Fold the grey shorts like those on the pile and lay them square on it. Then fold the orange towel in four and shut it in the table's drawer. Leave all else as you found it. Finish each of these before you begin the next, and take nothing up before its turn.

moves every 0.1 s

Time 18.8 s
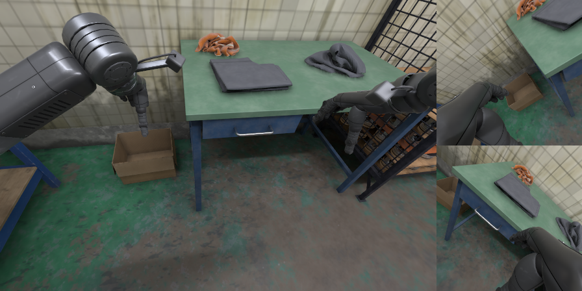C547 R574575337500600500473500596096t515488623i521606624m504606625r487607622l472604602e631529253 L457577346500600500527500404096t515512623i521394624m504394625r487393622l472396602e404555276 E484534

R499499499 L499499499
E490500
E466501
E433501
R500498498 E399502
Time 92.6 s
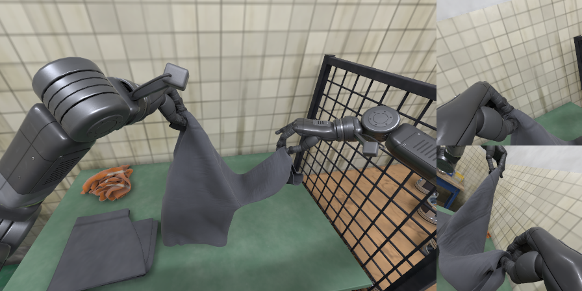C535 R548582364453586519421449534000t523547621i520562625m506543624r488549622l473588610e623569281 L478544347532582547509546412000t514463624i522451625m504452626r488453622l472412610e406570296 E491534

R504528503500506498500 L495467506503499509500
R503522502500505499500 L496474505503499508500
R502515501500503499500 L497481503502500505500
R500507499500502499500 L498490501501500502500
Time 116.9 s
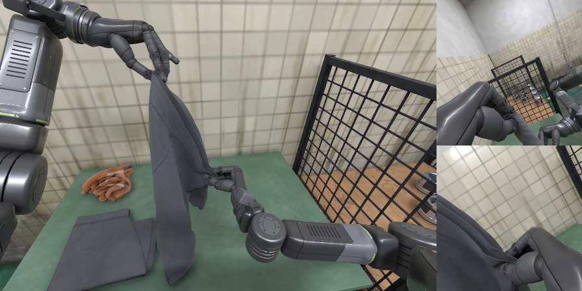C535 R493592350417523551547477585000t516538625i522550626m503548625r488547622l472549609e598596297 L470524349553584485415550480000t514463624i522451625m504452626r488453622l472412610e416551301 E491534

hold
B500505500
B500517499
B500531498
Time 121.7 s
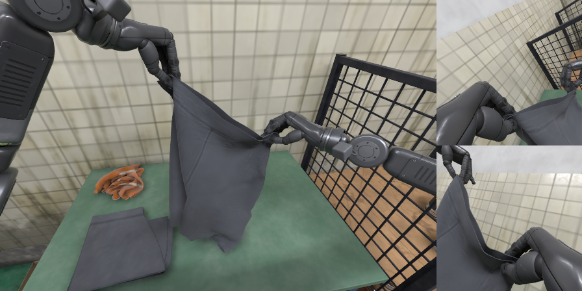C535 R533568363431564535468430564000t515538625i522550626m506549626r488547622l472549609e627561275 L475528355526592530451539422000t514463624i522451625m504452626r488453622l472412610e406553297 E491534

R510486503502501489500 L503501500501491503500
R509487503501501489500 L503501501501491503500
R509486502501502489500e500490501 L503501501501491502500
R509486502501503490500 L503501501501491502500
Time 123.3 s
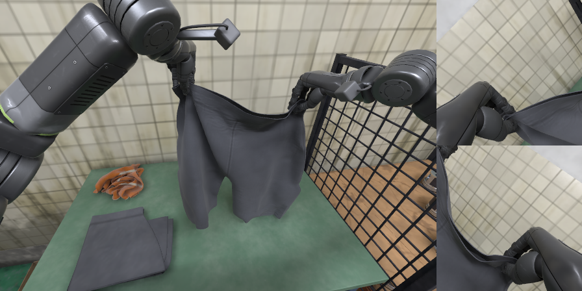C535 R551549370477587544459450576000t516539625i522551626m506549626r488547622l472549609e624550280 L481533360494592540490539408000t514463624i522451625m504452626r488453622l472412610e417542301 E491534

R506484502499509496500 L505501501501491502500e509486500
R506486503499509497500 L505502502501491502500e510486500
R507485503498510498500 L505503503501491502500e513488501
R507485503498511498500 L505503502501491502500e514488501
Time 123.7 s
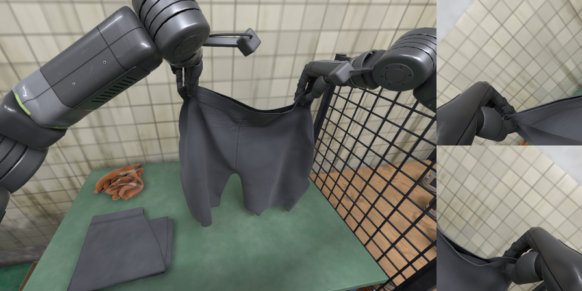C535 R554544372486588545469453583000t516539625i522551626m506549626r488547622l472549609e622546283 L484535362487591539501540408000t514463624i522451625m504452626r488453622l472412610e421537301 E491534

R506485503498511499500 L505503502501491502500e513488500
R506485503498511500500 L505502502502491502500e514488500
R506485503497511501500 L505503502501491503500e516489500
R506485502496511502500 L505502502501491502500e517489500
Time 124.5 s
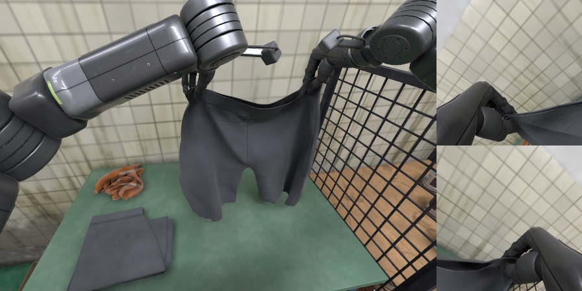C535 R558537374493591542487458590000t516539625i522551626m506549626r488547622l472549609e618541288 L486536363476589539513542410000t514463624i522451625m504452626r488453622l472412610e429530301 E491534

hold
hold
hold
hold
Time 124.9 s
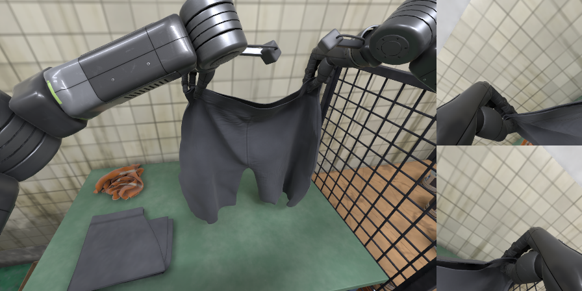C535 R558537374494591542487458590000t516539625i522551626m506549626r488547622l472549609e618541288 L486537363476589538514542410000t514463624i522451625m504452626r488453622l472412610e429531301 E491534

hold
R498498498
hold
R498497497
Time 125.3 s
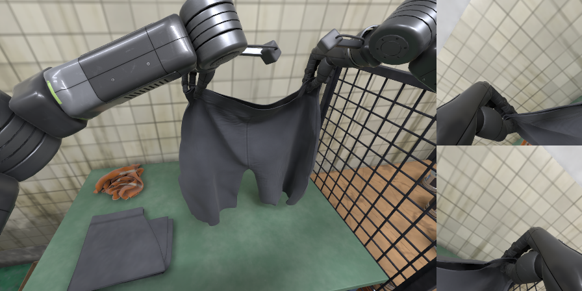C535 R558537374494591542487458590000t516539625i522551626m506549626r488547622l472549609e618541288 L486537363477589538513542410000t514463624i522451625m504452626r488453622l472412610e429531301 E491534

hold
R499498498
hold
hold
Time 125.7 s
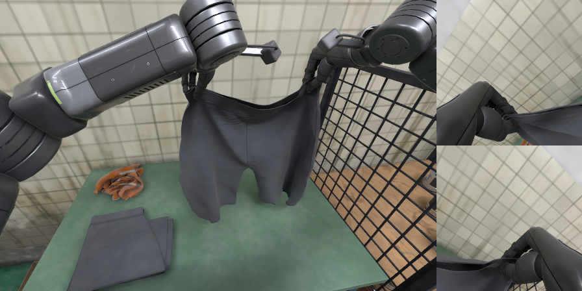C535 R558537374494591542487458590000t516539625i522551626m506549626r488547622l472549609e618541288 L486537363476589538514542410000t514463624i522451625m504452626r488453622l472412610e429531301 E491534

hold
hold
hold
hold
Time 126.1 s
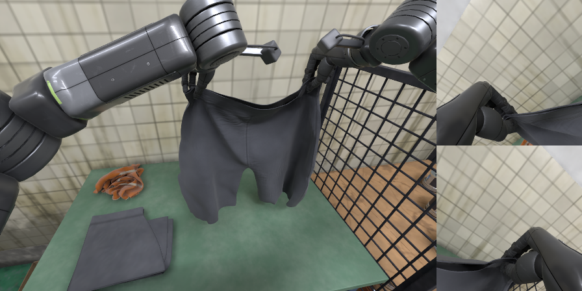C535 R558537374494591542487458590000t516539625i522551626m506549626r488547622l472549609e618541288 L486537363477589538514542410000t514463624i522451625m504452626r488453622l472412610e429531301 E491534

hold
hold
hold
hold
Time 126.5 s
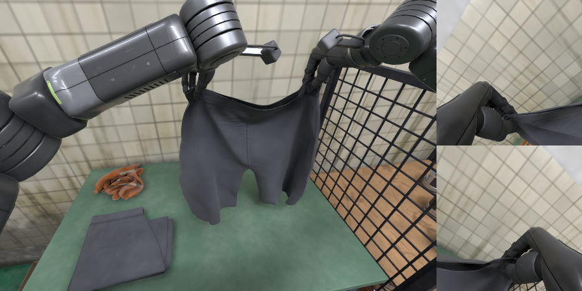C535 R558537374494591542487458590000t516539625i522551626m506549626r488547622l472549609e618541288 L486537363476589538514542410000t514463624i522451625m504452626r488453622l472412610e429531301 E491534

hold
hold
hold
hold
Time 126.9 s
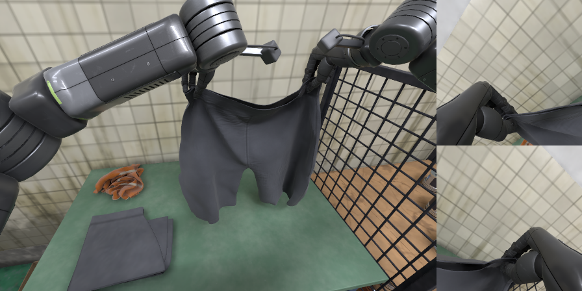C535 R558537374494591542487458590000t516539625i522551626m506549626r488547622l472549609e618541288 L486537363476589538514542410000t514463624i522451625m504452626r488453622l472412610e429531301 E491534

hold
hold
hold
hold
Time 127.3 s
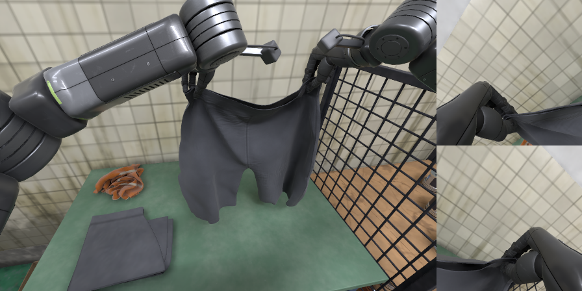C535 R558537374494591542487458590000t516539625i522551626m506549626r488547622l472549609e618541288 L486537363476589538514542410000t514463624i522451625m504452626r488453622l472412610e429531301 E491534

hold
hold
hold
hold
hold
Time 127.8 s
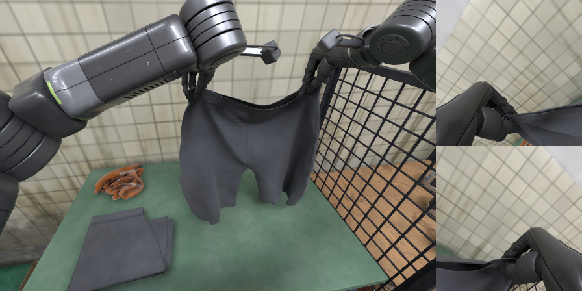C535 R558537374494591542487458590000t516539625i522551626m506549626r488547622l472549609e618541288 L486537363476589538514542410000t514463624i522451625m504452626r488453622l472412610e429531301 E491534

hold
hold
hold
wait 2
B504500500
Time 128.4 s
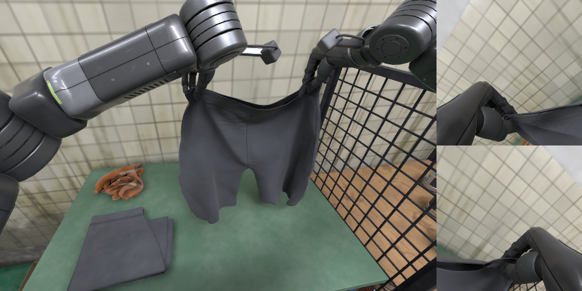C535 R558537374494591542487458590000t516539625i522551626m506549626r488547622l472549609e618541288 L486537363476589538514542410000t514463624i522451625m504452626r488453622l472412610e429531301 E491534

B514499501
B525497501
B531496501
B527497501
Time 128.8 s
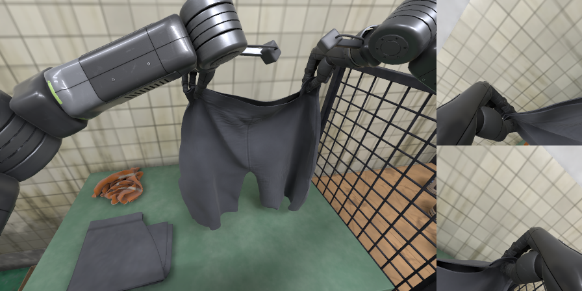C534 R558536375494590542487457589000t516539625i522551626m506549626r488547622l472549609e618541290 L486536364477589539514542410000t514463624i522451625m504452626r488453622l472412610e429531303 E491534

B515499500
hold
hold
hold
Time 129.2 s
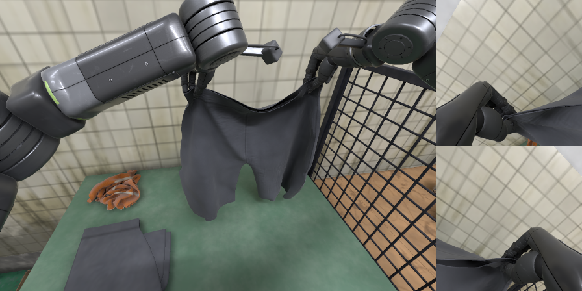C535 R558537372494591542487458590000t516539625i522551626m506549626r488547622l472549609e618541285 L486536362477589538514542410000t514463624i522451625m504452626r488453622l472412610e429530299 E491534

hold
L499503507
hold
hold
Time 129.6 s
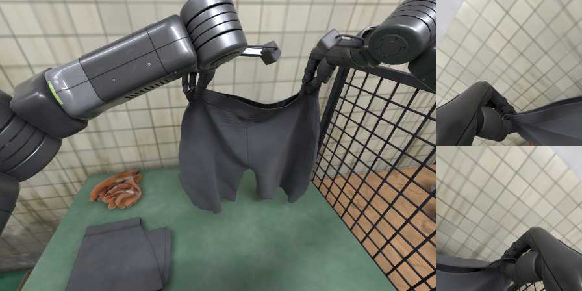C535 R558537375494591542487458590000t516539625i522551626m506549626r488547622l472549609e618541288 L486537364476589538514542410000t514463624i522451625m504452626r488453622l472412610e429531301 E491534

hold
hold
hold
R499499498
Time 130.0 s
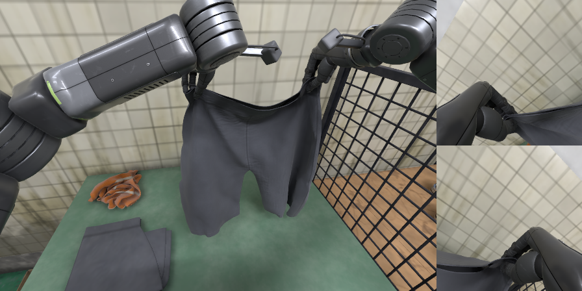C535 R558537374494590542487457590000t516539625i522552626m506549626r488547622l472549609e618541288 L486536363476589538513542410000t514463624i522451625m504452626r488453622l472412610e429531301 E491534

R499500503 L499500502
R500500507502500500500 L499500506502500500500
R501499511504500499500 L498500511504500501500
R503499515506501499500 L498499515506500501500
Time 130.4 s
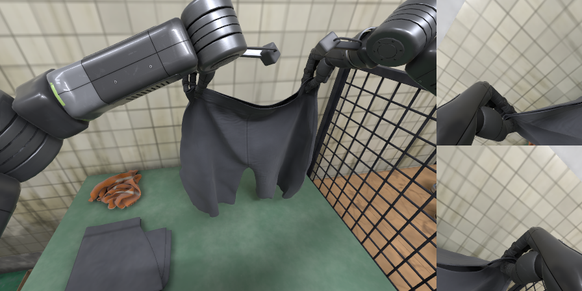C535 R558537376494590543487456589000t517539625i522552626m506549625r488547622l472549609e618542288 L486537365476589540513544411000t514463624i522451625m504452626r488453622l472412610e429531301 E491534

R504498519507501499500 L498499518507500501500
R505499522508501500500 L498499521508500501500
R504499522509501500500 L498500521509500501500
R503499522509502500500 L497500522509500501500
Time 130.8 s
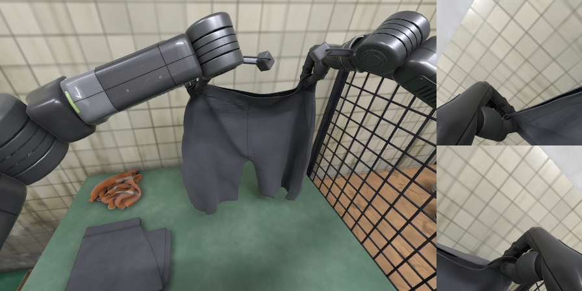C535 R560537385495585552488448585000t517539625i522552626m506548625r488547622l472549609e617544290 L486537374475584548513552416000t514463624i522451625m504452626r488453622l472412610e430533302 E491534

R503499522509501499500 L497500522509500501500
R502500523510501499500 L497500522509500501500
R502500523510501499500 L497500521509501501500e503505502
R500500522510502499500 L497500522509501501500e504505502
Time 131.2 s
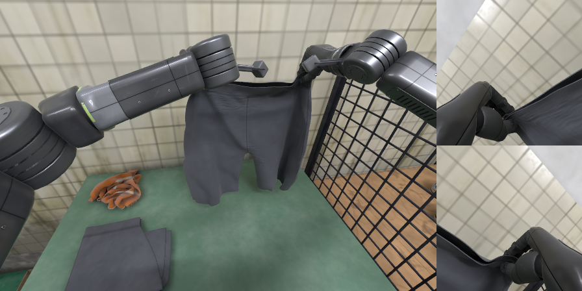C535 R562538397497577564489436576000t517539625i522552626m506548625r488547622l472549609e615546293 L485537385473576559511563424000t514463624i522451625m504452626r488453622l472412610e431536303 E491534

R499499522509502500500 L496500523509500501500e506505502
R497501522508501500500 L496501522509500501500e506507502
R497500523508500500500 L495502522508500501500e508507503
R497502523508500500500 L495503522507500501500
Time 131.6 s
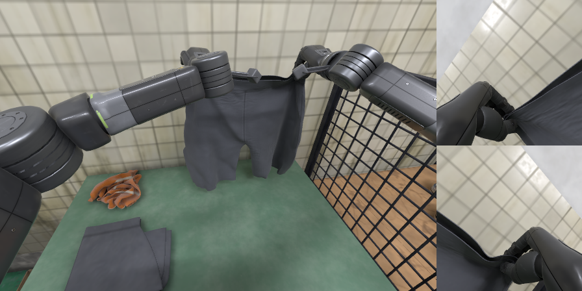C535 R562538407498569572489428569000t517539625i522552626m506548625r488547622l472549609e611549297 L484538396472568568510572431000t514463624i522451625m504452626r488453622l472412610e433538303 E491534

R497503522507500501500e489505512 L495504522507500501500
R497505522507501501500e489506511 L495505522507500501500
R496505522507501501500 L495506522507500501500
R496507522507500501500 L495507521507500500500
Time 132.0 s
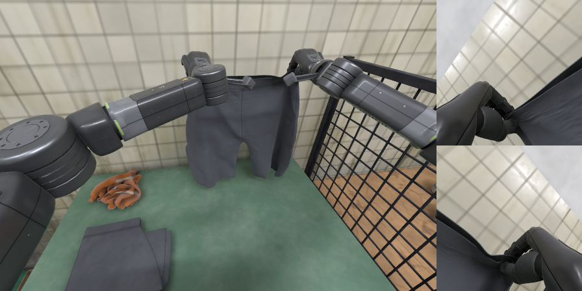C535 R561541417497562578491422562000t517539625i522552626m506548625r488547622l472549609e607552301 L483541406471561574509578438000t514463624i522451625m504452626r488453622l472412610e437542304 E491534

R496507521507500501500 L495507521507500500500
R495508520507500501500 L495509520506500501500
R495508519506500501500 L495508518506500501500
R495506514505500500500 L496506513505501501500
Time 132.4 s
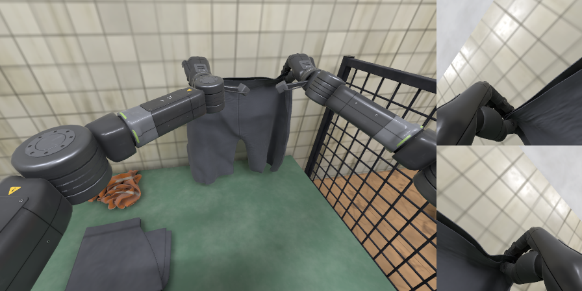C535 R559544426496555583492417555000t517539625i522552626m506548625r488547622l472549609e601557306 L481544415471555578508583445000t514463624i522451625m504452626r488453622l472412610e442546305 E491534

R496503508 L496503508
L497500502502500500500
hold
hold
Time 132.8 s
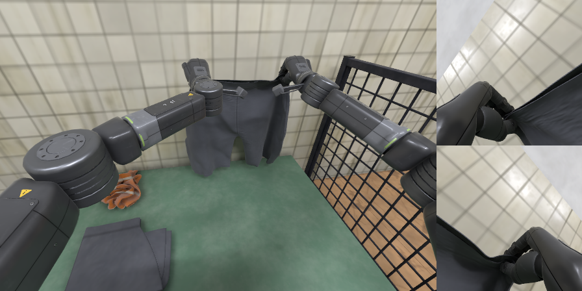C535 R558546429496553585492415553000t517539625i522552626m506548625r488547622l472549609e599559308 L481545417471552580508585448000t514463624i522451625m504452626r488453622l472412610e444548305 E491534

R500498498
L499499498
hold
hold
